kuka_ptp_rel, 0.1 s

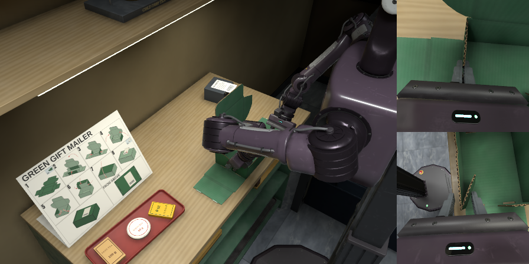R joints 62 78 -117 106 -21 12 28, 317 -257 47, 9 57 -82, 99 -15 1, 36. L joints 72 -4 -125 83 -47 -45 -14, 429 -71 33, 51 -7 -85, -14 -99 0, 3. Torso joints 874. Base. Camera 64 793 1076, 37 -63 -68, -87 -50 -1

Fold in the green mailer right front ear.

R: GRIP(41.5)
L: GRIP(0.0)
